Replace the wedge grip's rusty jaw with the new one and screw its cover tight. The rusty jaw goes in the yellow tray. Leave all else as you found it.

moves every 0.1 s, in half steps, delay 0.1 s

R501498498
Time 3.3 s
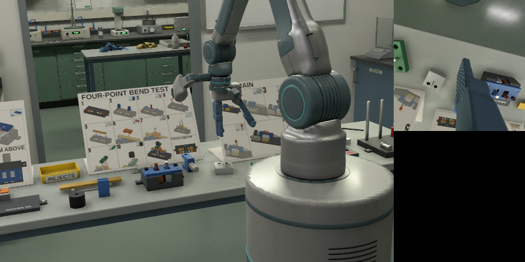C516 R513612638500600501403500475090e542474585

B505501500
B517504500
B533508501
B545510501
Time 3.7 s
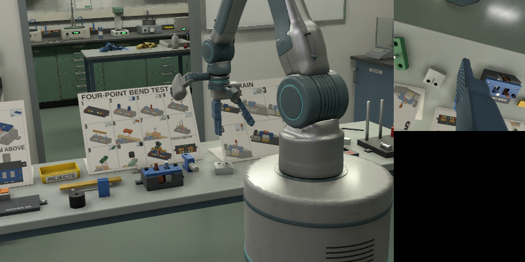C516 R511612642500600501403500475090e540474587

B551511501
B549511500
B541510500
B527506500
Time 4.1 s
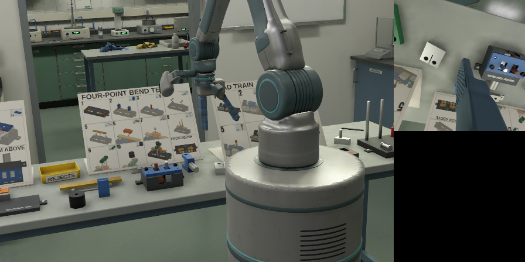C516 R500613661500600500403500475090e531474606

hold
hold
hold
hold
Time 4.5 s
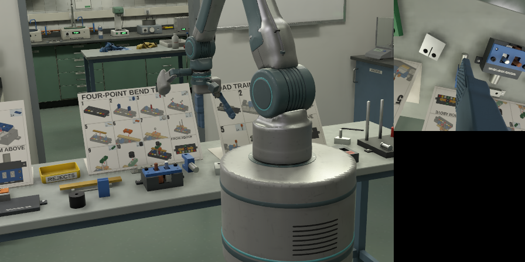C516 R499612664500600501403500475090e528474611

hold
hold
hold
R493494496500510500476
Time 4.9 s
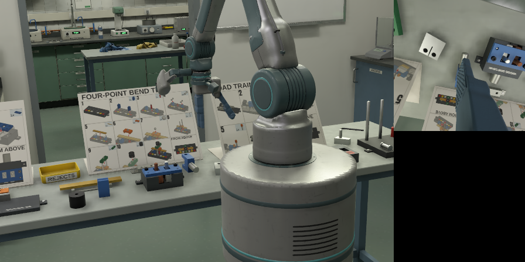C516 R499612665500600500403500475090e528474611

R480490496500522500500
R470486495500530500500
R467484495500534500500
R464482495500536500500
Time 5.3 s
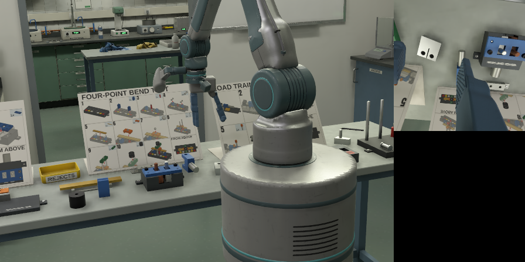C516 R494610664500600500400500491067e527474611

R464482495500538500500
R464482495502538501500
R466484494502538501500
R466484494500538500500
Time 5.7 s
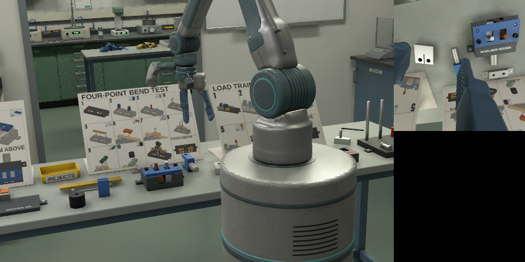C516 R486607664500600501402500519066e524474609

R464484495500538500500
R464482495500536500500
R464482495500536500500
R466482494502536501500
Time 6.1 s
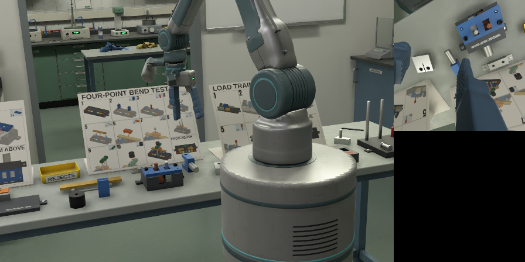C516 R478604663501600500411501546066e521474608

R466484494502538501500
R464482495500538500500
R464482495499538502500
R464484495500536500500
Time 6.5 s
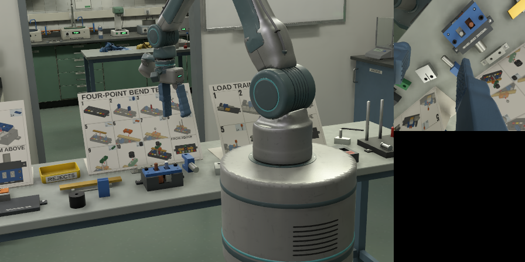C516 R470601662501600500427501569066e519475607

R466484494500536500500
R464482495502538501500
R466482494502538501500
R466482494500538500500
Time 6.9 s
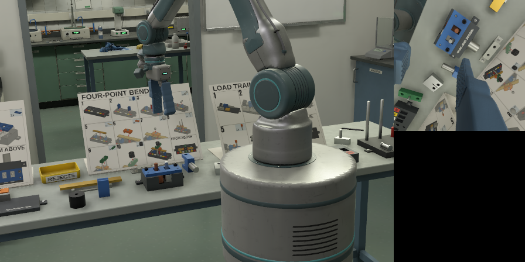C516 R462598661501600500449500586066e516476607

R466484494500536500500
R467484495500536500500
R467482495500536500500
R473484495500530500500
